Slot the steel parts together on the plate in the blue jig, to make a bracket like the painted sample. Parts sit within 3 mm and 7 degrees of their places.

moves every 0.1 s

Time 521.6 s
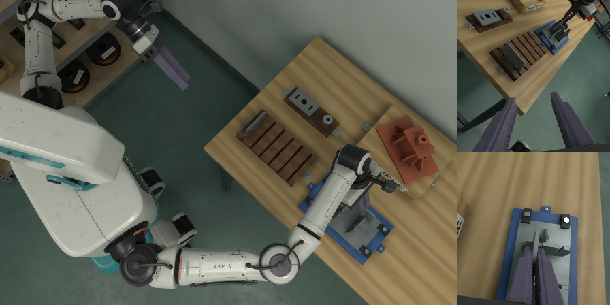C574 R600763282536587465431500428005e530712246 L472734369561560448502434425053e363722418

R500504500
R500504500
R500504500
R499504500
R499504500
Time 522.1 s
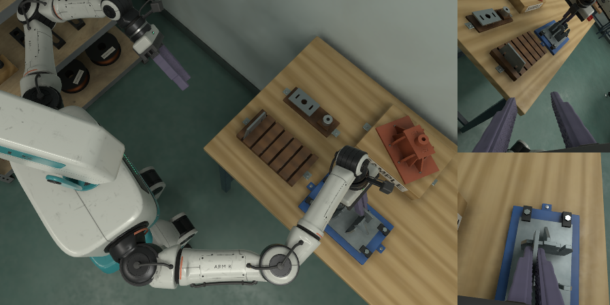C574 R600766282536587465431500428005e530713246 L472734369561560448502434425053e363722418

R500504500
R500504500
R500505500
R500505500
R500504500
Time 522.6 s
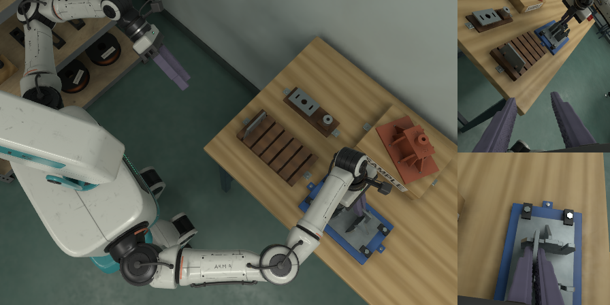C574 R600769282536587465431500428005e530714246 L472734369561560448502434425053e363722418

R500504500
R500504501
R500504501
R499504500
R499505500
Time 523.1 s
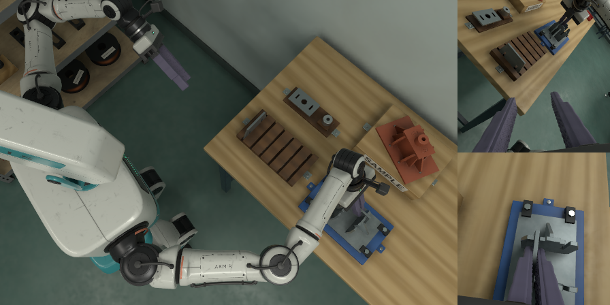C574 R600772282536587465431500428005e530716245 L472734369561560448502434425053e363722418

R500503500
R500502500
hold
hold
R500500500500500500500
hold
hold
hold
R500499500
hold
hold
hold
R500500500500500500510
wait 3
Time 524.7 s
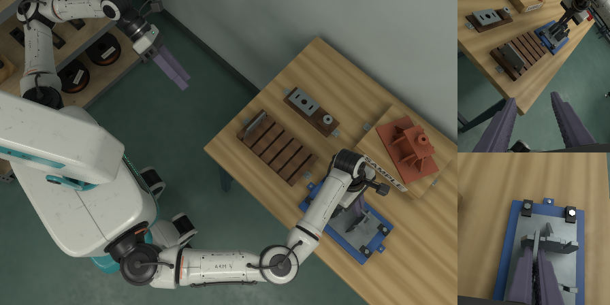C574 R600772282536587465431500428005e530716245 L472734369561560448502434425053e363722418

hold
hold
R499498501
R495489505
R490479510
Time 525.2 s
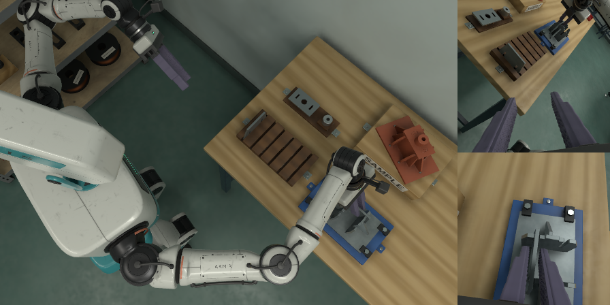C574 R599769283536587466431500428015e530715246 L472734369561560448502434425053e363722418

R486467514500499500500
R482460517500497500500
R476464521500492500500
R471474524500487500500
R470486525499484500500e499490495
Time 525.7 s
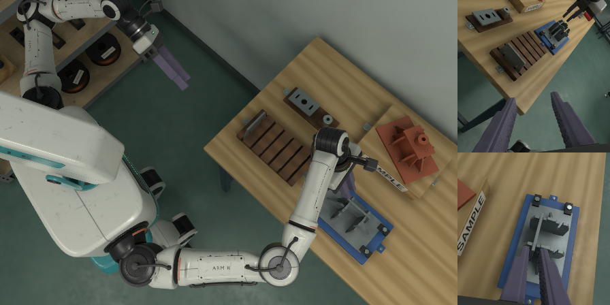C574 R586751294541587472443500418015e530708246 L472734369561560448502433425053e363722418

R471496525499483501500e498490493
R471502524500482501500e499493493
R472504523500482501500e500499495
R472504523500482501500
R471504524500482501500
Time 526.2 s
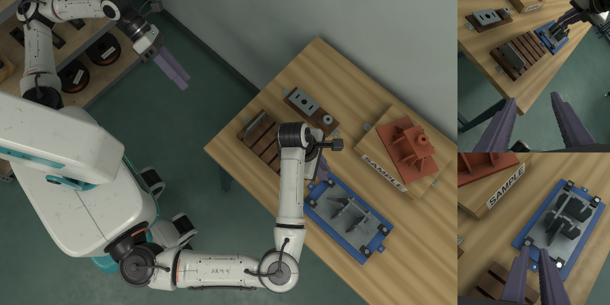C574 R570752308549586487475499403015e530705243 L472734369561560448502434425053e363722418

R471504524500482501500
R472504524500483501500
R471504524500483500500
R471504524500482500500
R471503524500482501500
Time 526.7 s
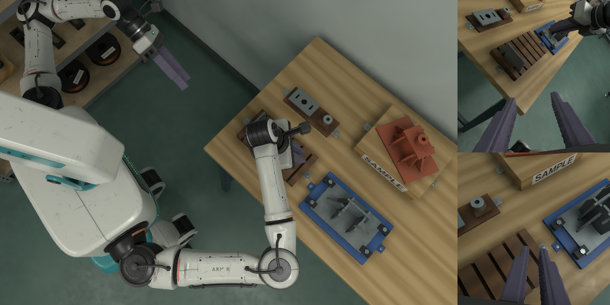C574 R554754321550586504509499400015e530706245 L472734369561560448502434425053e363722418

R471503524500482501503
R470503524501482501500
R470504524501482500500
R470504524500482500500e499497510
R470504524500482501500e499498511
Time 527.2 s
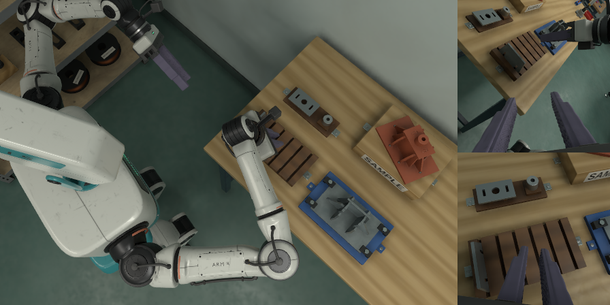C574 R539756333547586519539499408018e530706249 L472734369561560448502434425053e363722418

R470503523500482501500
R470504523500482500500
R470506524500483500500
R473507524500484500500
R482510520501487500500
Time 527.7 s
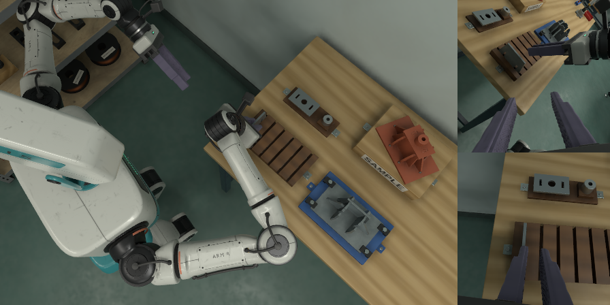C574 R522759348537586534569499428018e529708257 L472734369561560448502434425053e363722418

R491512514501492501500
R497509507
R500503502500499500500
hold
hold
R503507503
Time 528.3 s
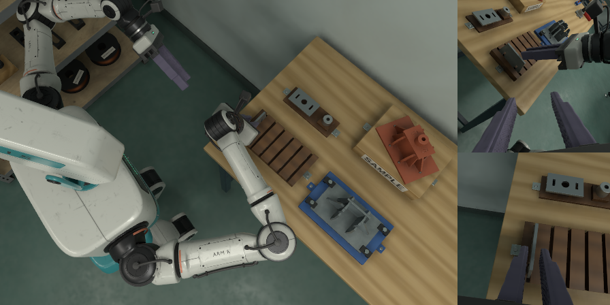C574 R520762350535587536573499431018e529710258 L472734369561560448502434425053e363722418

R506515507
R509522509
R511525510
R509522509
R506516507
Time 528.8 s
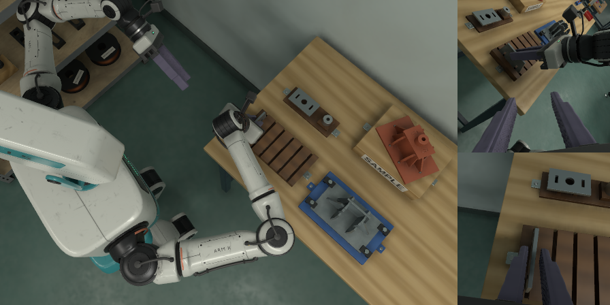C574 R525773355535587536572499431018e529716261 L472734369561560448502434425053e363722418

R503509504501500500500
hold
hold
R500499500500500500482
R500500500
hold
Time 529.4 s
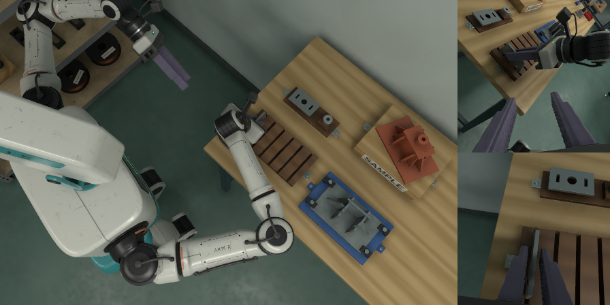C574 R526776356535587536572500431018e529718261 L472734369561560448502434425053e363722418

hold
hold
hold
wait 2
R502488498500501500500e501491499
R506477494500504500500e501485495
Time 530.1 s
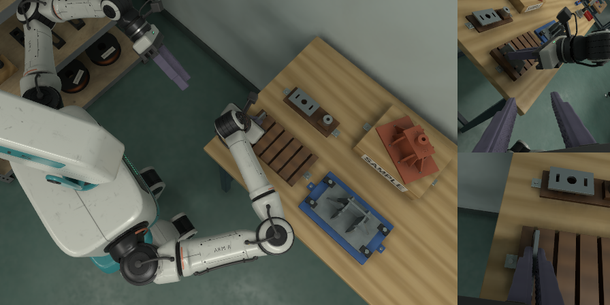C574 R526774356534587536572500431005e529716261 L472734369561560448502433425053e363722418

R517474482500510500500e502486488
R528479469499517499500e502488484
R530482467500519500500
R529485466500519500500
R529487466500519499500
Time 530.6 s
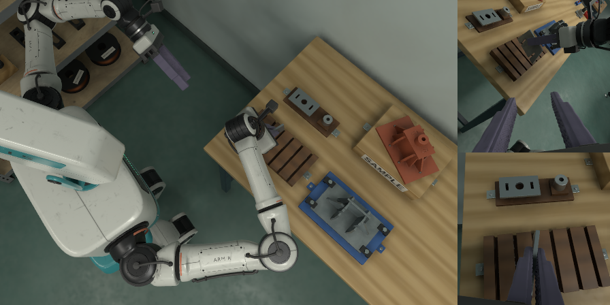C574 R537764343542587527553501415005e530711252 L472734369561560448502434425053e363722418

R529488466500519499500
R529488466500519500500
R528489466500519500500
R528489466499519500500
R528489466499518500500e499494486
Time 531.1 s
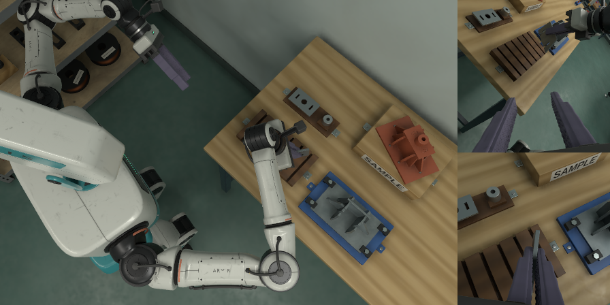C574 R555758322549587508515500401005e530709242 L472734369561560448502434425053e363722418

R527489466500518500500e498492486
R527489466500519499500
R527489466500519499500
R527489467500519500500
R527490466500518500500
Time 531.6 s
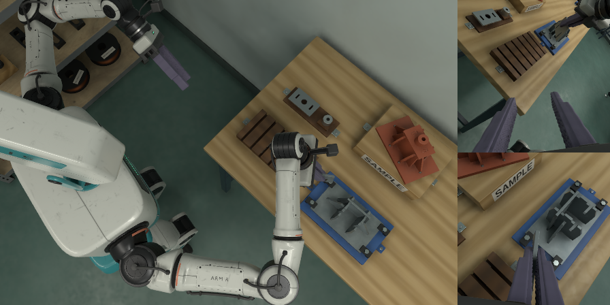C574 R570752303548587490479500402005e529706236 L472733369561560448502434425053e363723418

R527490466500518499500
R526491466500519499500
R526493466499519500500
R526495466499518500500
R525498468500518499500
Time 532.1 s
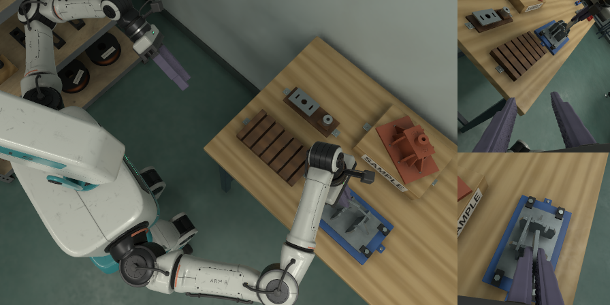C574 R585748284541587473446500416005e529706234 L472734369561560448502434425053e363723418

R522505471500516499500
R518511477499513499500
R510511487499507499500
R503507497
R500503500
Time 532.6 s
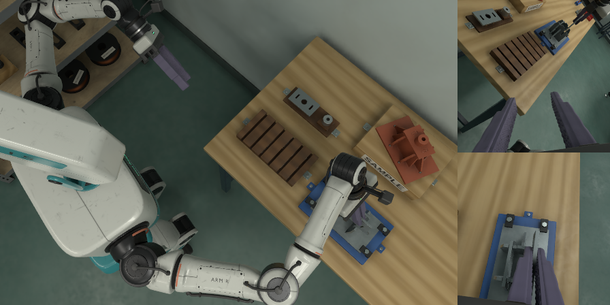C574 R593753274536587465431500428005e529708234 L472734369561560448502434425053e363723418

hold
hold
hold
R499500501
R498502501
R499503500
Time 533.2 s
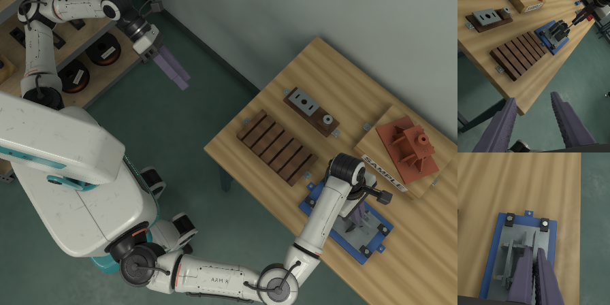C574 R593754274536587465431500428005e529708234 L472734369561560448502434425053e363723418

R499503500
R499504500501501500500
R500504500
R500504500500500500500
R500504501
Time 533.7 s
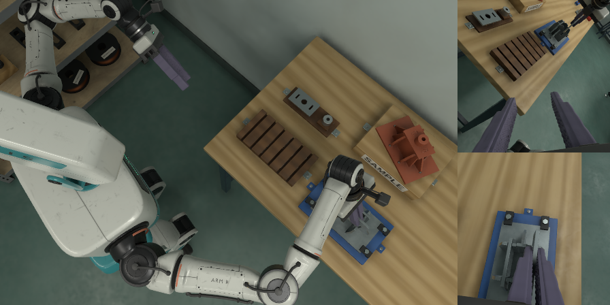C574 R593756273536587466430500428005e529709234 L472734369561560448502434425053e363723418

R500504501
R499504500
R499505500
R500505500
R500504500
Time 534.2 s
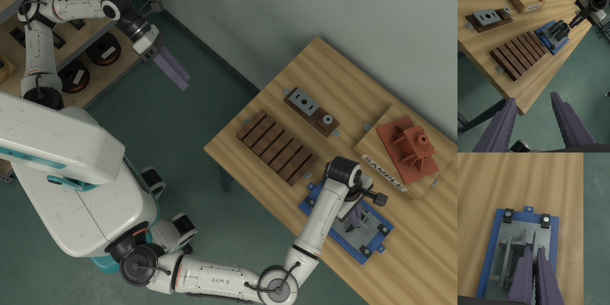C574 R593760274536587466431500428005e529710233 L472734369561560448502434425053e363723418

R499503500
R499504500
R500504500
R500504500
R500504500e500497500
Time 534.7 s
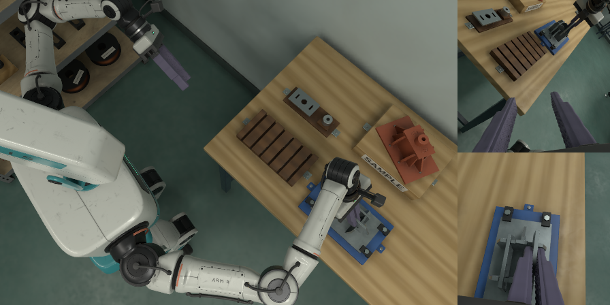C574 R593762274536587466431500428005e529712233 L472734369561560448502434425053e363723418

R500505500e500499499
R499504501e500502499
R499505500e500501500
R500504500
R500503501
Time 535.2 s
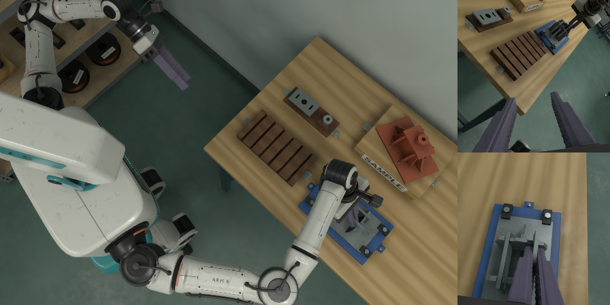C574 R593766274536587465431500428005e529712233 L472734369561560448502434425053e363723418

R500503500
R500505500
R500505500
R500504501
R500504501
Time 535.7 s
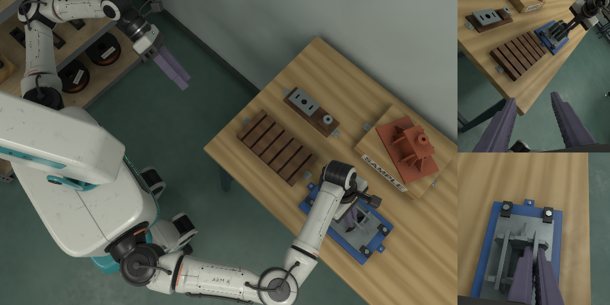C574 R593768273536587466431500428005e529713233 L472734369561560448502434425053e363723418

R500504501
R500505500
R500505500
R500504500
R500504501
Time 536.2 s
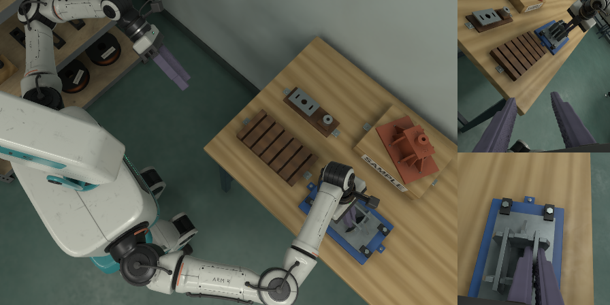C574 R593771274536587466431500428005e529714233 L472734369561560448502434425053e363723418

R500504501
R500503500
hold
hold
R500500500
hold
hold
hold
R500499500
hold
hold
hold
R500500500500500500510
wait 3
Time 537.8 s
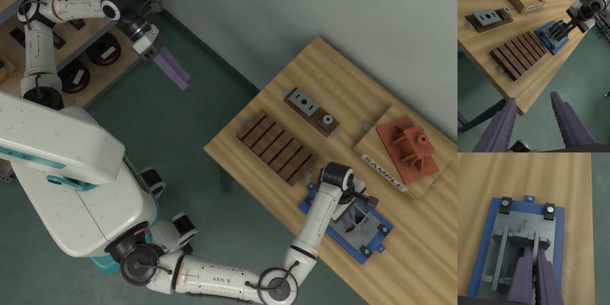C574 R593772274536587465431500428005e529714233 L472734369561560448502434425053e363723418

hold
hold
hold
hold
R499498501
R495489505
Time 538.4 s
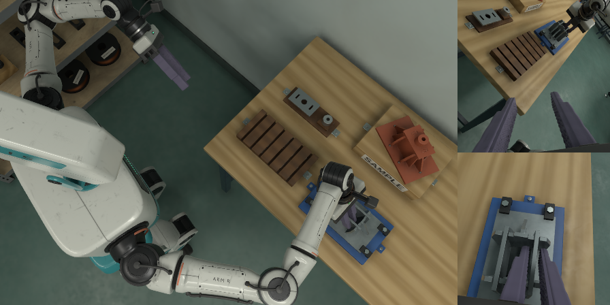C574 R593772274536587465431500428015e529714233 L472734369561560448502434425053e363723418

R490480511500499500505
R486477521500495500500
R485480530500490500514
R486489537500485500500
R487497543500481500510
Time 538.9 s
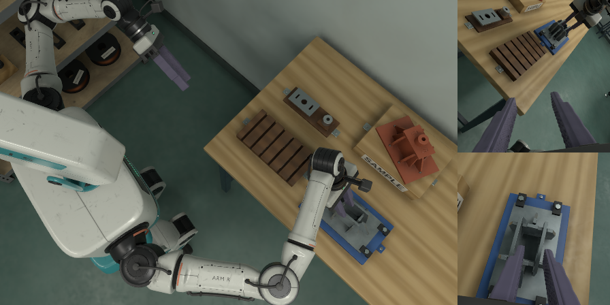C574 R586762285541586471441501419029e530711236 L472733368561560448502434425053e363723418

R487502542499481500500
R490503538500482500509
R491504538501481500500
R490504538500481500509
R490504538500482500500
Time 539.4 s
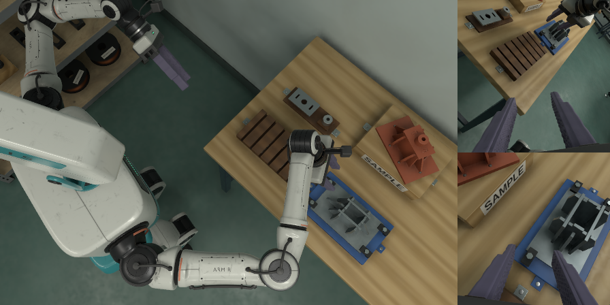C574 R580763308549586486474500403057e530711244 L472734369561560448502434425053e363723418

R490504538500482499509
R490504537500481499500
R490504537501481500510e500499512
R489505538501482500500e499498511
R489505538501482499509
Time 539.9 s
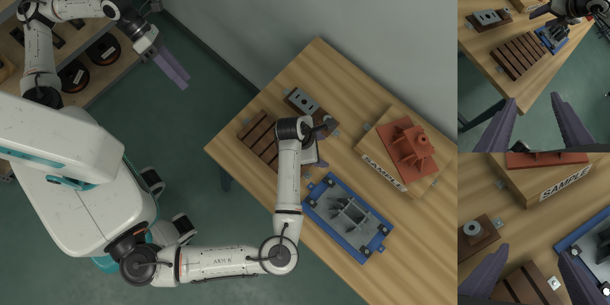C574 R575765327552585503506500400076e530711251 L472733369561560448502434425053e363722418

R489505538500481499500
R489503538500481500509
R489505537501482500500
R489505538501482499509
R489506538501481499500
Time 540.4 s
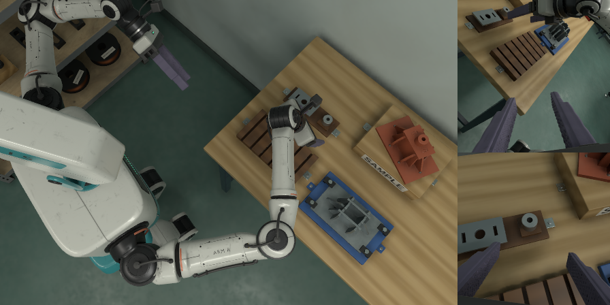C574 R568769350548585523543500410103e529714260 L472734369561560448502434425053e363723418

R489506538501481500509
R489507538501482500500
R490508536501483499504
R494509529501487499500
R498510521501492500500
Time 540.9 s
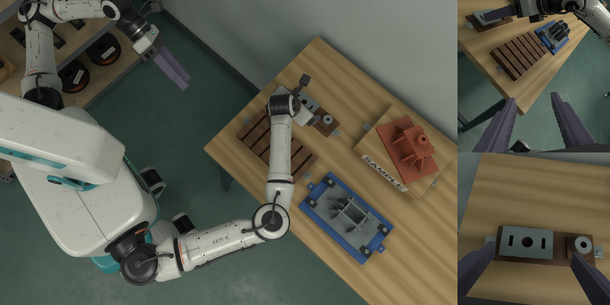C574 R563773370539584537570500428116e526717270 L472734369561560448502434425053e363723418

R500507511500496500500
hold
hold
hold
hold
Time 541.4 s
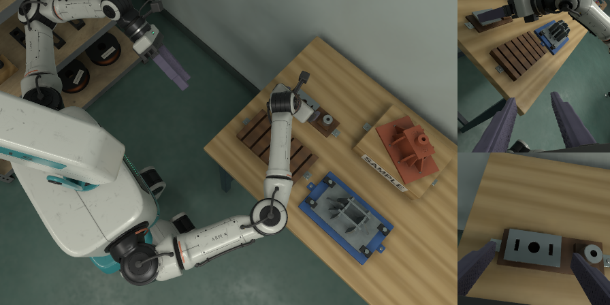C574 R563775372537584539572500431116e526718272 L472734369561560448502434425053e363723418

R501501501 Le498496499
R504508504501500500500
R506515507
R507519508
R507515508
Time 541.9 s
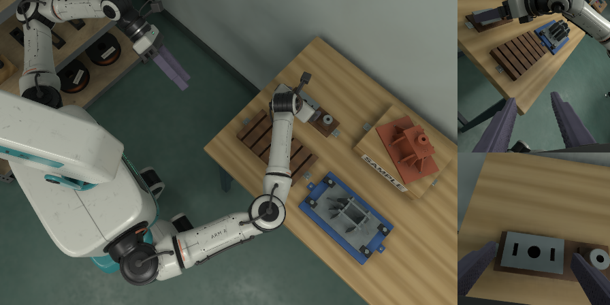C574 R566780375537584539572500431116e524720275 L472734369561560448502434425053e362722418

R504508504
R502502501
hold
R499500500500500500460
R499500500500500500460
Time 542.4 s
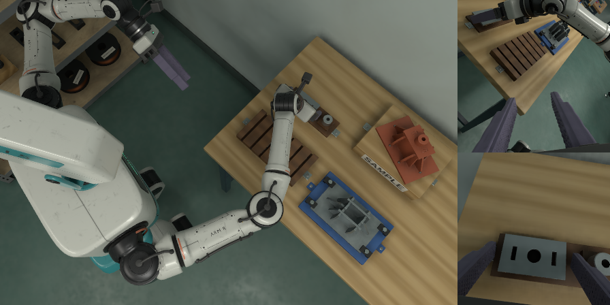C574 R567782376537584539572500431116e524721277 L472734369561560448502434425053e363722418

R501500500500500500460
hold
R500500501500500500460
R499500500500500500490
R499500500500500500490
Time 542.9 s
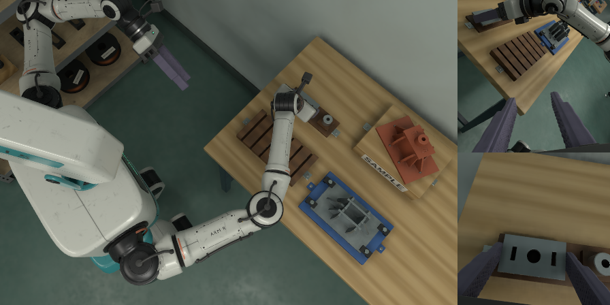C574 R567782376537584539572500431095e524721277 L472734369561560448502434425053e363722418

R500500500500500500490
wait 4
R502491495
R504481487
R508477473
R512480460
